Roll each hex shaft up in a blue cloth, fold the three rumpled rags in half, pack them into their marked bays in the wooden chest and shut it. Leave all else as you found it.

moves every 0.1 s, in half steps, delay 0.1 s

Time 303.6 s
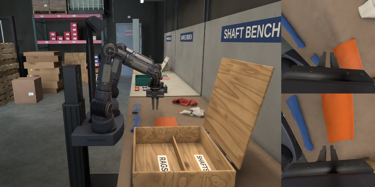C514 R522609596500600500599500483013e452515588 L527609664495600493582500443013e462518691

B501561500
B500565500
B500568500
B501567500
B501565500
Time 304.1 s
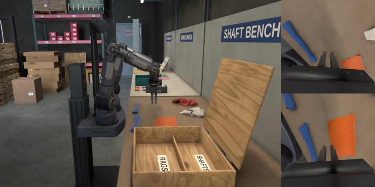C514 R522609630500600500599500483013e453515622 L527609698495600493582500443013e462518725

B501560500
B500553501
B500544501
B500533500
B501522500
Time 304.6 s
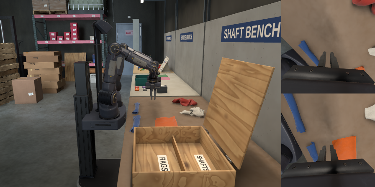C514 R522609657500600500599500483013e453515647 L527609724495600493582500443013e463517751

hold
hold
hold
hold
hold
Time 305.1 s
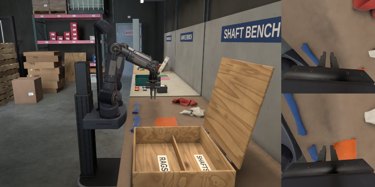C514 R523609658500600500599500483013e453515650 L528609726495600493582500443013e463518753

hold
L498498499
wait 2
R496498500505502498531 L520502483501502498513
R494496499511504497500 L542504466503504499500
R495496497513506496500 L552506455503506499500
